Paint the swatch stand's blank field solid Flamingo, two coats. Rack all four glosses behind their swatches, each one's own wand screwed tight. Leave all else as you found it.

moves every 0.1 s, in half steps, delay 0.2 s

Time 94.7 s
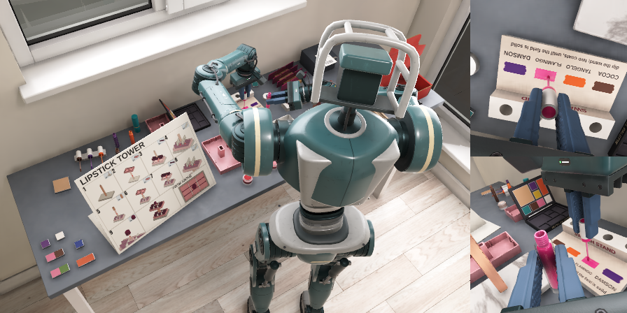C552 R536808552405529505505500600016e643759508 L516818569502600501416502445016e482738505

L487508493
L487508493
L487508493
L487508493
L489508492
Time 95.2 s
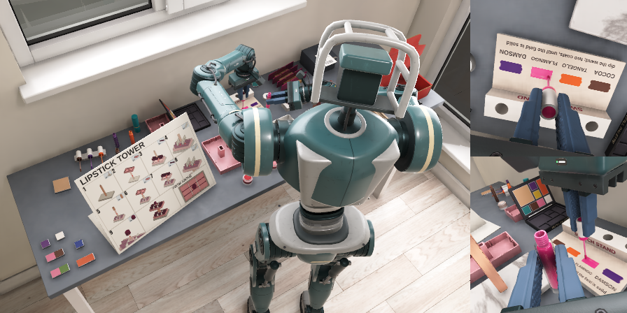C552 R536808552405529505505500600016e643759508 L515818568502600501416502445016e481738504

L490508493
L500508500
L510508507
L511508508
L511508508
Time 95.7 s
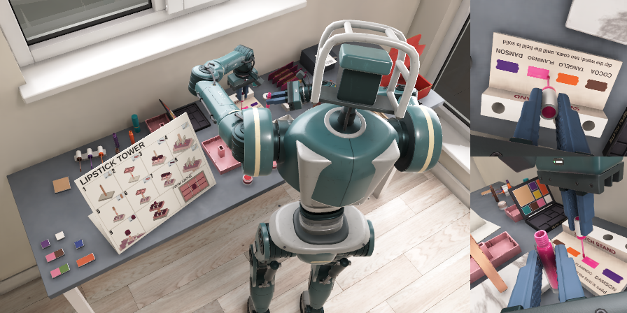C552 R536807552405529505505500600016e643759508 L514818567501600500416501445016e482738505

L511508508
L511506508
L510506507
L510506507
L510506507
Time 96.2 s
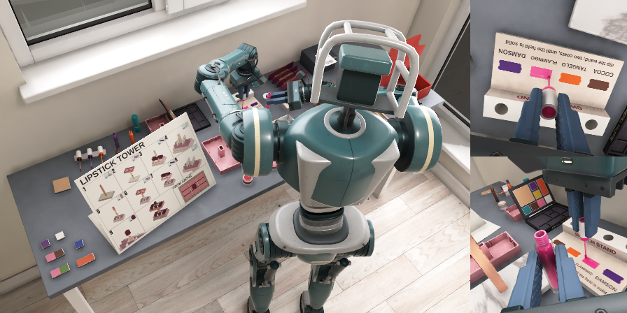C552 R536808552405529505505500600016e643759508 L516818569499600499416498445016e485739506

L510506507
L509506506
L510506504
L511506505
L511506505
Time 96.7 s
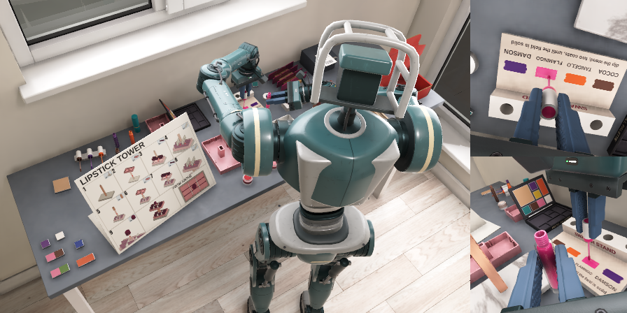C552 R536807552405529505505500600016e643759508 L517818570499600499416499445016e487739506

L510506507
L510506507
L510506507
L510506504
L510506504
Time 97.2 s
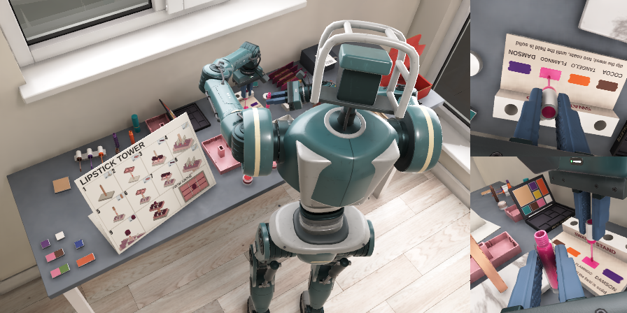C552 R536807552405529505505500600016e643759508 L518818571499600499416499445016e489739507

L510506507
L510506507
L509506506
L510506504
L511506505
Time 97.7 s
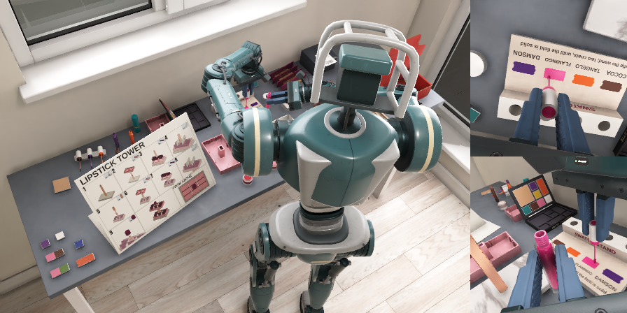C552 R536808552405529505505500600016e643759508 L519818572499600499416499445016e490740507

L511506505
L510506507
L510506507
L509506506
L510506504
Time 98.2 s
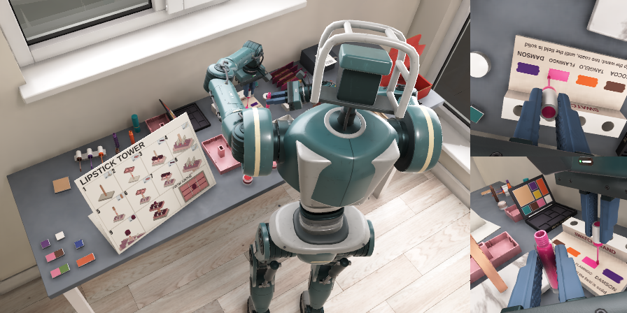C552 R536807552405529505505500600016e643759508 L521818573499600499416499445016e492740508

L510506504
hold
L507506504
hold
hold
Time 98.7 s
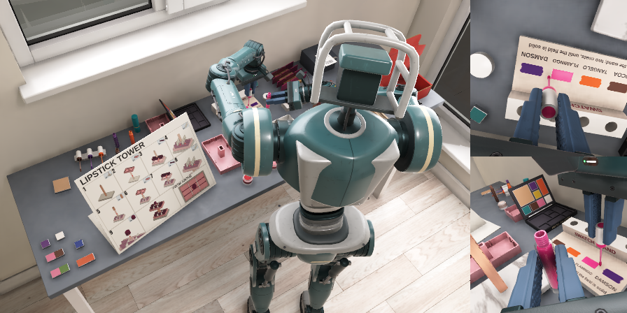C552 R536808552405529505505500600016e643759508 L521818573499600499416499445016e494740508

L494506494
L484506490
L483506489
L484506490
L487506493
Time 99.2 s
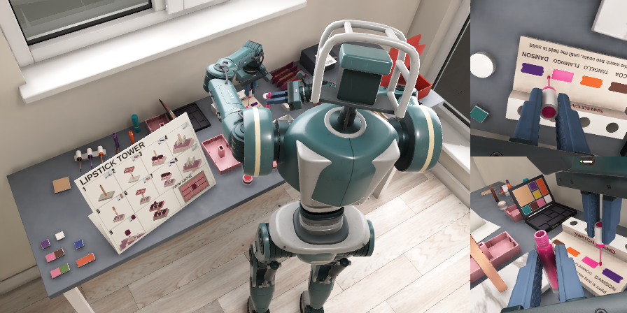C552 R536808552405529505505500600016e643759508 L520818573501600501416502445016e489740507

L489506495
L489506495
L489506495
L489506495
L489506495
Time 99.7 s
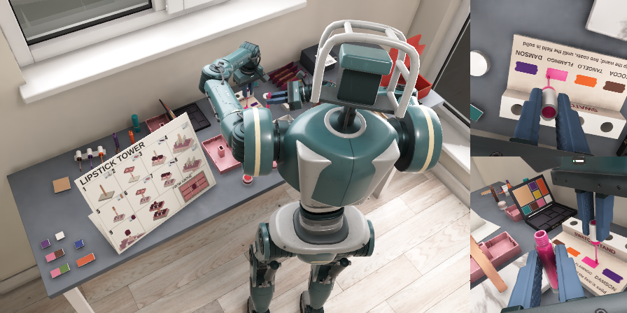C552 R536808552405529505505500600016e643759508 L519818572502600501416502445016e487740506

L489506495
L487506493
L487506493
L489506495
L489506495
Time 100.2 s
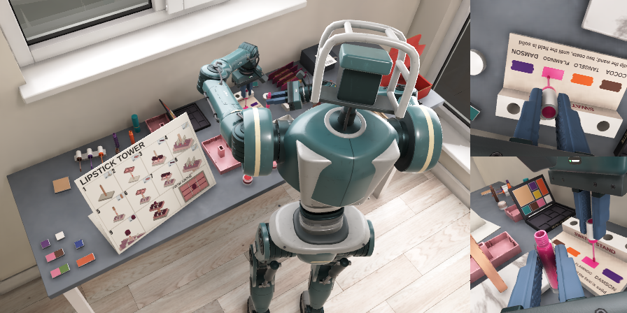C552 R536808552405529505505500600016e643759508 L517818571502600501416502445016e486739506

L489506495
L489506495
L489506495
L487506493
L487506493
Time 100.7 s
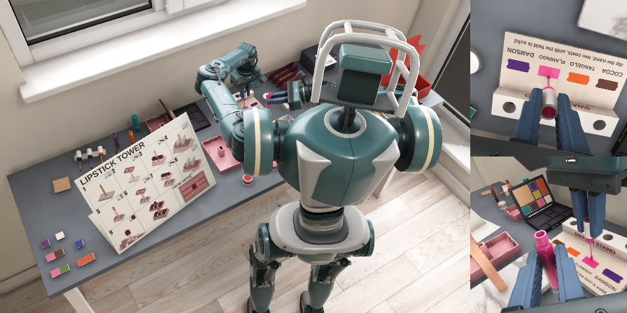C552 R536808552405529505505500600016e643759508 L516818570502600501416502445016e484739505

L490506493
L490506493
L490506493
L487506493
hold
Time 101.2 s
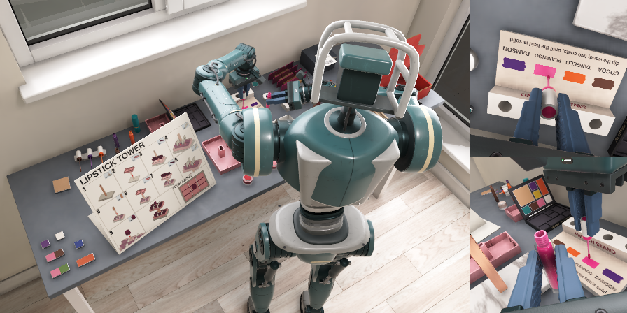C552 R536808552405529505505500600016e643759508 L515818569501600501416502445016e483739505

L490506493
L490506493
L489506492
L487506493
hold
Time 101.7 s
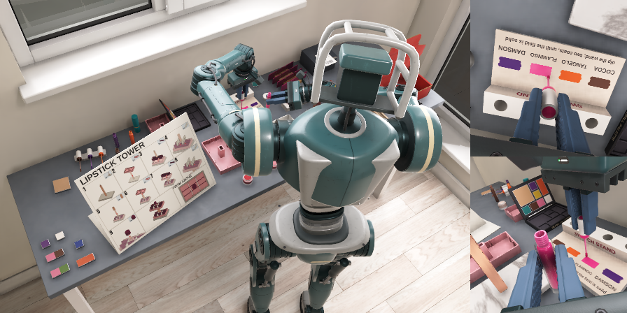C552 R536808552405529505505500600016e643759508 L513818569502600501416502445016e481739504

L501506501
L511506508
L514506511
L513506510
L510506507
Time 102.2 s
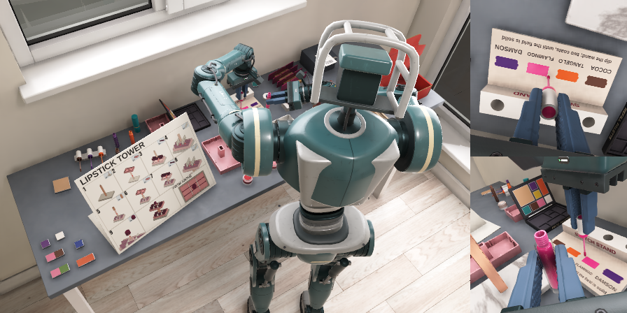C552 R536807552405529505505500600016e643759508 L514818569499600499416499445016e484739505

L510506507
L510506507
L511506505
L511506505
L511506505
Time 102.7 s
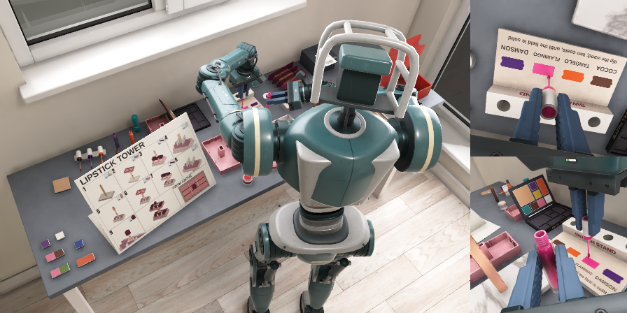C552 R536808552405529505505500600016e643759508 L515818570499600499416498445016e486739506

L511506505
L510506507
L509506506
L510506504
L511506505
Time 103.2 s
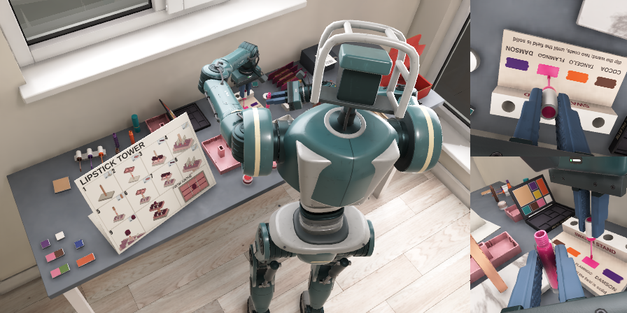C552 R536807552405529505505500600016e643759508 L516818571499600499416499445016e488740507

L511506505
L511506505
L511506505
L511506505
L511506505
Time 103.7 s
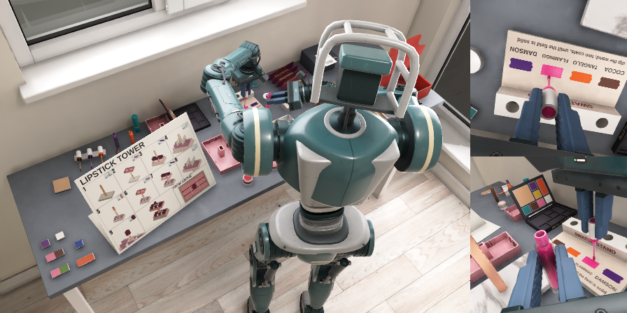C552 R536808552405529505505500600016e643759508 L518818572499600499416498445016e490740507

L511506505
L511506505
L511506505
L511506505
L510506504
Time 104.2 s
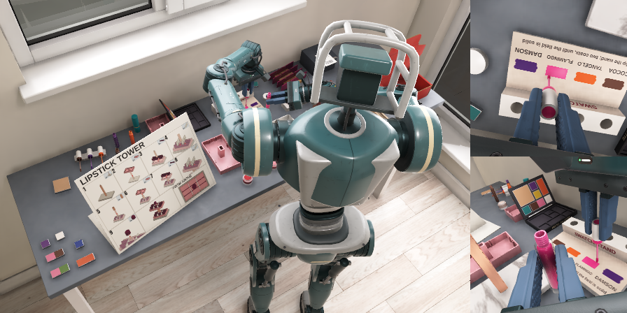C552 R536808552405529505505500600016e643759508 L519818573499600499416498445016e492740508

L510506504
L511506505
L511506505
L511506505
L511506505
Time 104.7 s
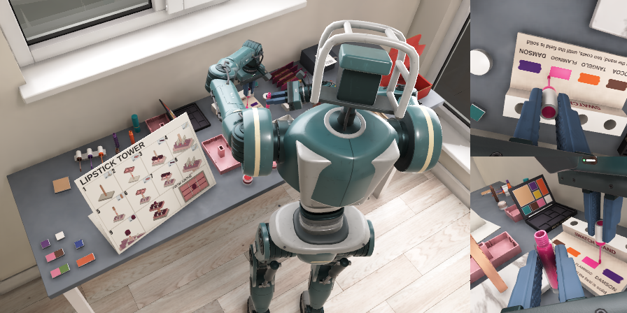C552 R536807552405529505505500600016e643759508 L520818574499600499416499445016e494741508

hold
L506502503
L504496501
L501486501
L500478500
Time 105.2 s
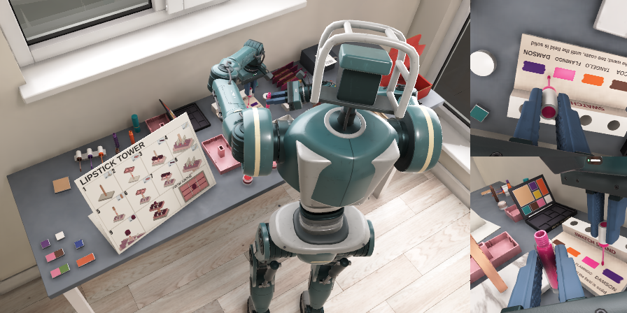C552 R536808552405529505505500600016e643759508 L522818575500600500416500445016e494741508

L500478500
L500488500
hold
hold
L503484497500502500500
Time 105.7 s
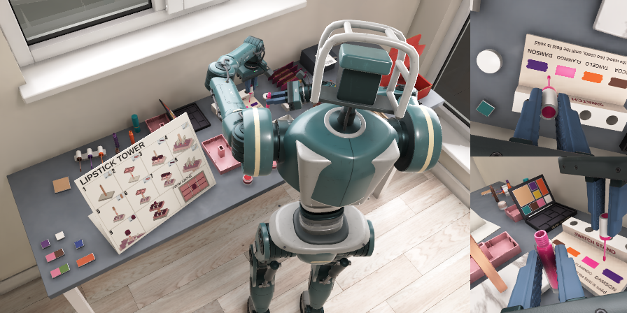C552 R536808552405529505505500600016e643759508 L522814575500600500416500445016e493738508

L507466490500506500500
L514446480500514500500
L521432470500522500500
L529416461500528500500
Re500502500 L536404451499532499500e470440491
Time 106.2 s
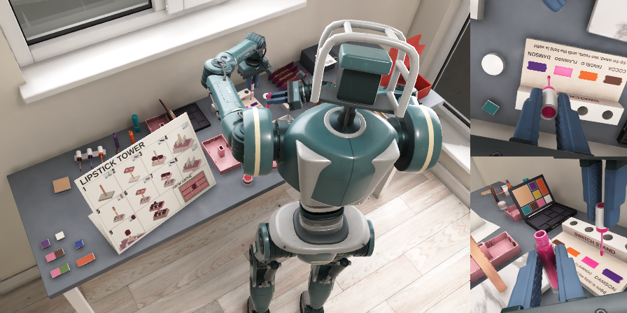C552 R536808552405529505505500600016e643759508 L524805572500600501413500452016e487732507

L540402444499536499500
L542408443497540500500
L539420446499538501500
L536436451500534500500
L526468464499524499500
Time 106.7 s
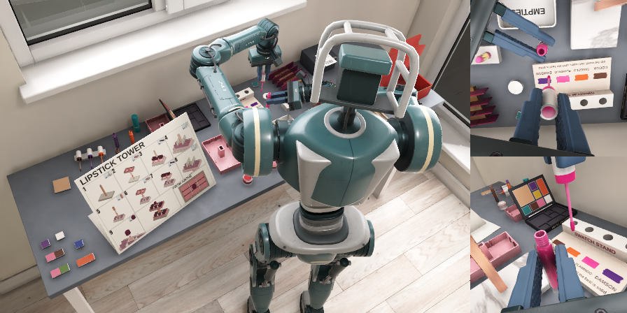C552 R536808552405529505505500600016e643759508 L535779557500600501401500485016e481718505

L515494479499516499500
L507506490
hold
hold
hold
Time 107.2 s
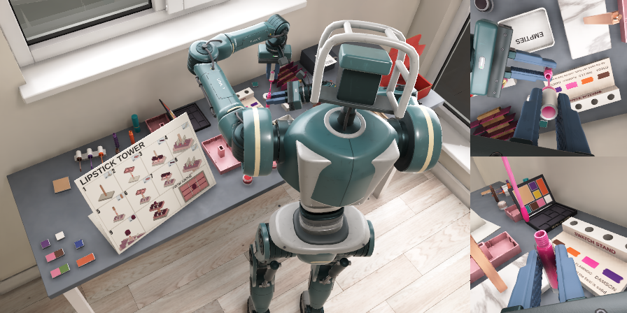C552 R536808552405529505505500600016e643759508 L539775551500600500400500498016e480716504

L500510508
L500518511501500501500
L500522508
L500524503
L500536500
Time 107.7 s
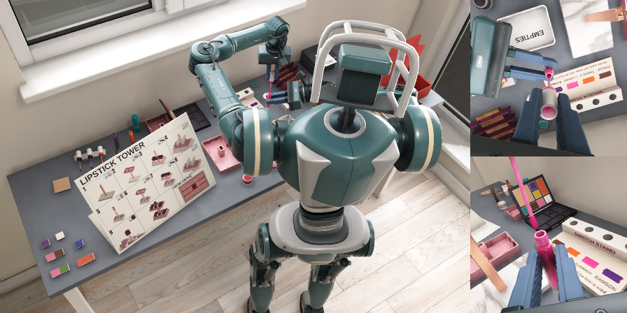C552 R536808552405529505505500600016e643759508 L539779553500600501400500498016e481717505

L500546500
L500548500
L500544500
L500524500
L500508500
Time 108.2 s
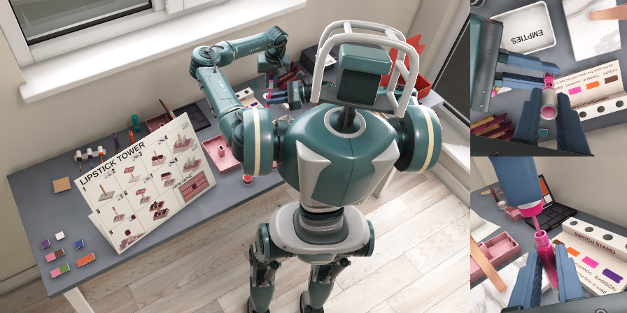C552 R536808552405529505505500600016e643759508 L539790553500600501400500498016e482723505

hold
hold
L500506500
L499514501
L497514500
L499510499
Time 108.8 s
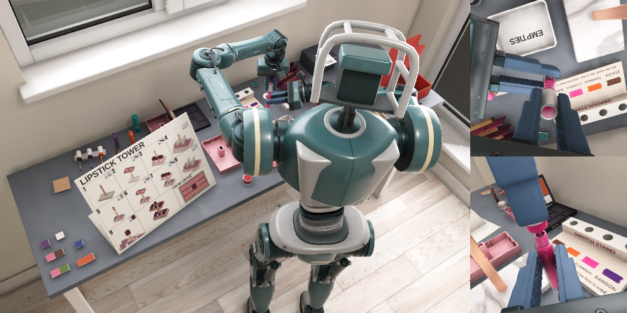C552 R536808552405529505505500600016e643759508 L539792553500600501400500498016e482724505

hold
L503502497
L503502500
L503502503
hold
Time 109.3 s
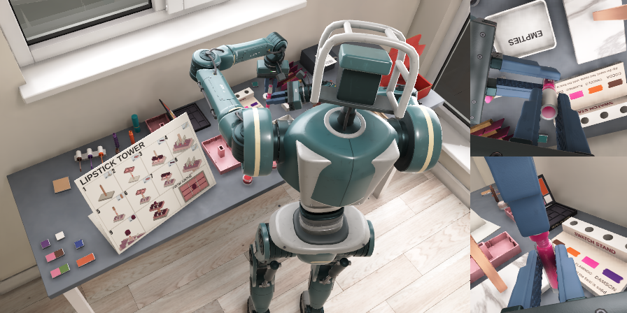C552 R536808552405529505505500600016e643759508 L539793553500600501400500498016e482725505

L500500503
L497502503
L496502501
L496502499
L499502496
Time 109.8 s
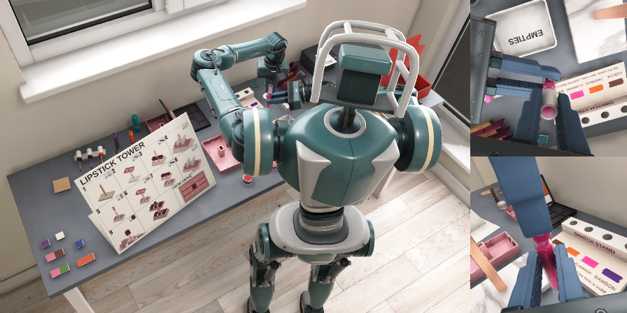C552 R536808552405529505505500600016e643759508 L539794553500600501400500498016e482725506

L500504497
L503504500
L501506501
L501508501
hold
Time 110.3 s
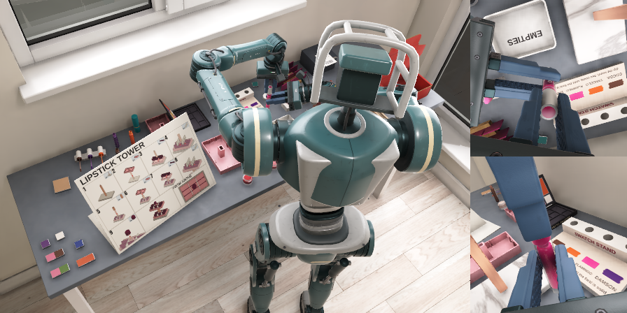C552 R536808552405529505505500600016e643759508 L539795553500600501400500498016e482725505

hold
hold
L500502500501544499500
L500502500500588497500
L499504501499606499500e497500500
L499504501499606499500
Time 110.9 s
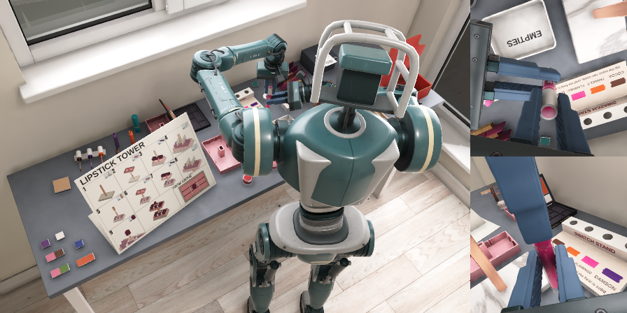C552 R536808552405530505505499600016e643759508 L539795553500600501402500520016e482726505

L499504501500606497500
L499504499500606497500
L497502500500608497500
L499504501499606499500
L499504501499606499500
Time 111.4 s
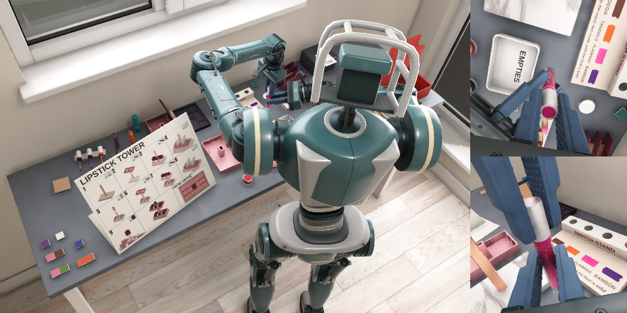C552 R536808552405530505505500600016e642759508 L539795553501600500462500593016e482727505

L499504501499608499500
L499504501499608499500e500496500
L499504501499604499500
L499502501499604499500
L499502501499606499500
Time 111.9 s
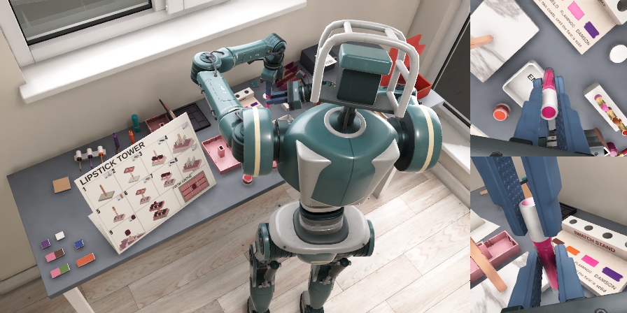C552 R536808553405530505505501600016e643759508 L539796553500600499557500582016e482727506

L499502501499608499500
L501504501499606499500
L501502501500606500500
L500502500500606500500
L500502500499608499500
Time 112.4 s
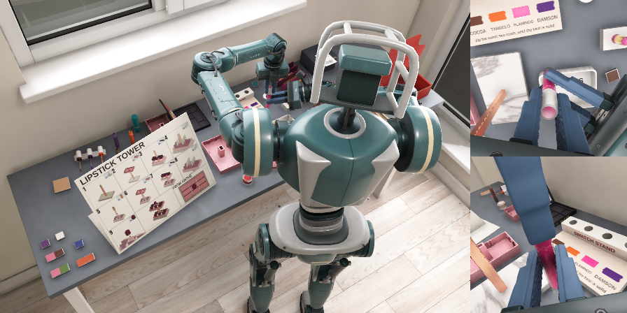C552 R536808553405530505505501600016e643759508 L539796553499600500599501489016e483728506

L500502500499598499500
L501502501500562500500
L501502501499524501500
hold
L500502500500500500500
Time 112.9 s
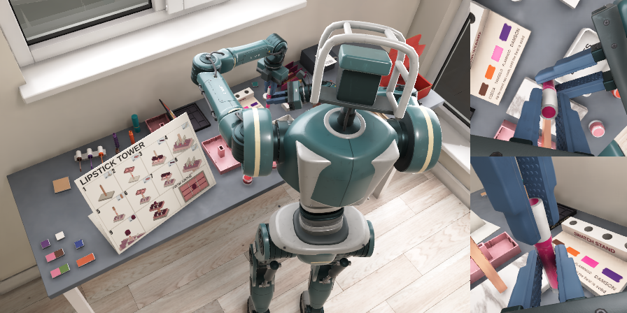C552 R536808553405529505505501600016e643760508 L539795553499600500571500429016e483728506

hold
hold
L501502501500498500510
hold
L500502500
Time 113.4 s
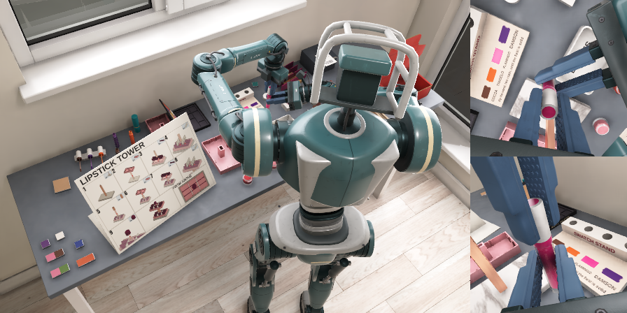C552 R536808552405529505505500600015e643759508 L539796553499600500570501429018e482728506

hold
L499498501500492500500e500492500
L500496500500458500500e500490500
L500492500500420500500
L499492499500402500500
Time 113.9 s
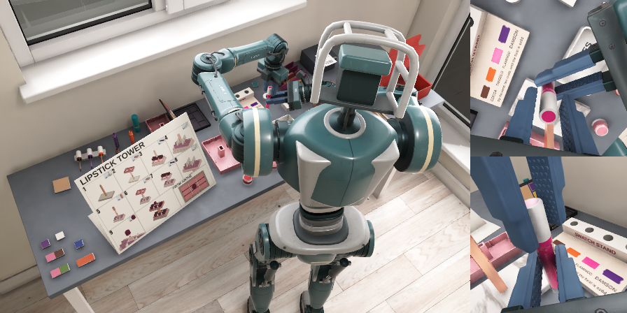C552 R536808552405529505505500600015e643759508 L539796553499600500575501433026e483727506

L499490499500396500500
L500490500500398500500
L500492500499396501500
L500496500500396503500
L501498499500396503500
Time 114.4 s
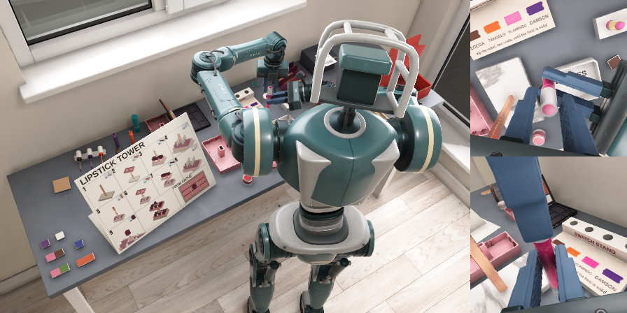C552 R536808552405529505505500600015e643759508 L539793553500600499599500517026e482726506

L500500500501398501500e499494499
L500500500501398501500
L500500500501396501500
L500500500500398500500
L500500500500398500500
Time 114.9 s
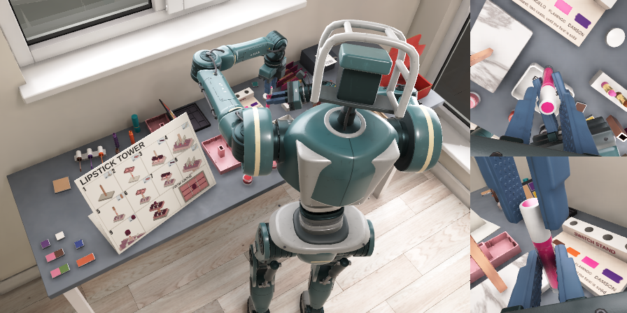C552 R536808552405529505505500600015e643759508 L539793553500600499543501590026e482725506

L500500500500398503500e503490500
L500500500500398503500
L500498500501398501500
L499500499501396501500
L500500500499398501500
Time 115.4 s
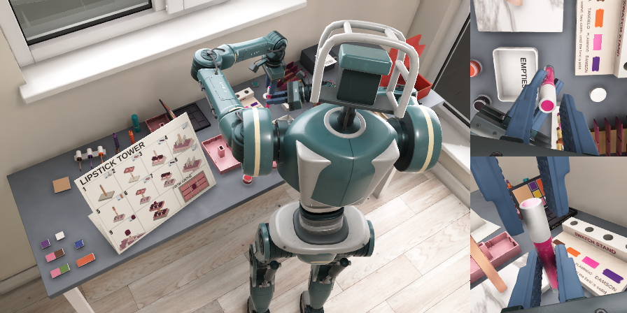C552 R536808552405529505505500600015e643759508 L539793553500600499451500587026e482724506

L500500500499398501500
L500500500500398503500
L500500500501398501500
L500500500501398501500e499492499
L500500500500398503500
